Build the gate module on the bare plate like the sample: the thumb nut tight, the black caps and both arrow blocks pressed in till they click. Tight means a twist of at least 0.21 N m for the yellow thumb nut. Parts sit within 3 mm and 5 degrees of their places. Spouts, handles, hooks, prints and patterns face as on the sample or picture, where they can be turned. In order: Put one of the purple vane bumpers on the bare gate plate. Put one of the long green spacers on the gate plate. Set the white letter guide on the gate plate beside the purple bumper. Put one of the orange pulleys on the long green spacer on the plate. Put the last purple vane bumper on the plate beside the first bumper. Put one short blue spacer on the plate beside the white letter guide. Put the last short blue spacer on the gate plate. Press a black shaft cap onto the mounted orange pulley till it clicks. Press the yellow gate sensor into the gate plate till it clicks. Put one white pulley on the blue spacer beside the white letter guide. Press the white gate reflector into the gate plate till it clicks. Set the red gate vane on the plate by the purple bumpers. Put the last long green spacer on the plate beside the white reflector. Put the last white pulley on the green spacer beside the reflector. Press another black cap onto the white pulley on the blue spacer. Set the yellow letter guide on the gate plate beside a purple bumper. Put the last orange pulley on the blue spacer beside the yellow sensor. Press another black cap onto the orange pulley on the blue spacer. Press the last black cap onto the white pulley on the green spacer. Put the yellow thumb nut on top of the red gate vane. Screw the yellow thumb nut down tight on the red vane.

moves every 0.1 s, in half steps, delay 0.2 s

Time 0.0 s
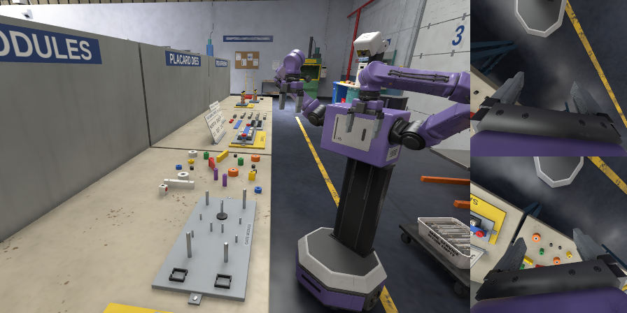C520 R567546531500600500554500416094e573514612 L623559471500600500554500416094e694518428

hold
R500496500 L500496500
R500486500e500486500 L500486500e500486500
R500472500e500470500 L500472500e500472500
R502456500e500456500 L500456500e500456500
R502444500e502448498 L502446500e500450502
R500440500e504446498 L502440500e500446502
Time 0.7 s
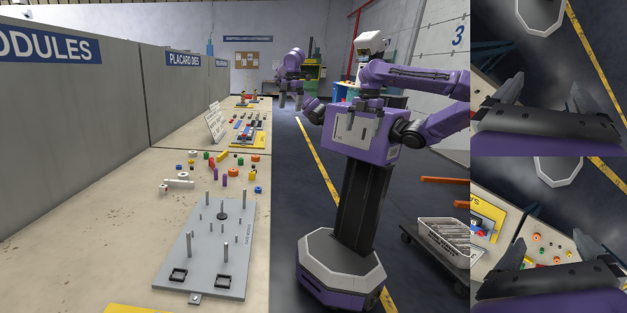C520 R567544531500600500554500416094e574512612 L623556471500600500554500416094e694515428

R500442500e504446498 L500442500e500448502
R500452500e500452500 L500450500e500452500
R500454500e500454500 L498454500e500452500
R500456500e498454500 L500456500e500454500
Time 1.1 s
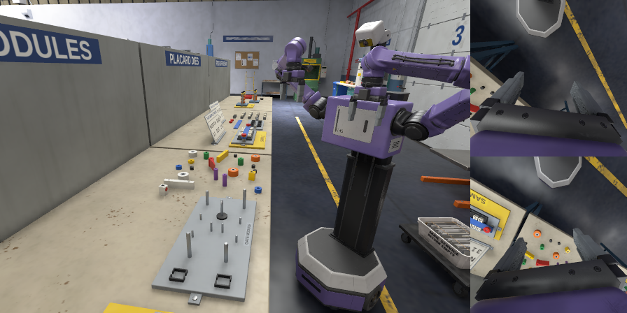C520 R567533531500600500554500416094e574502611 L624545471500600500554500416094e694506428

R500452500e500454500 L500454500e500452500
R500454500e500454500 L500454500e500454500
R500454500e500454500 L500452500e500454500
R500454500e500454500 L500454500e500454500
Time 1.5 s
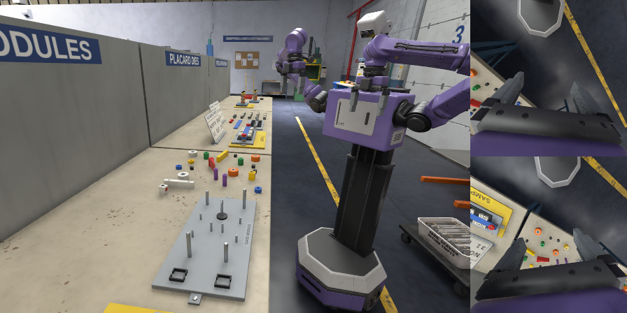C520 R567525531500600500554500416094e574493611 L623538471500600500554500416094e694497428

R500454500e500454502 L500456500e500454500
R500456500e498454502 L500458500e500454498
R500462502e496458504 L500462500e500456496
R500474500e494470504 L500474500e500466496
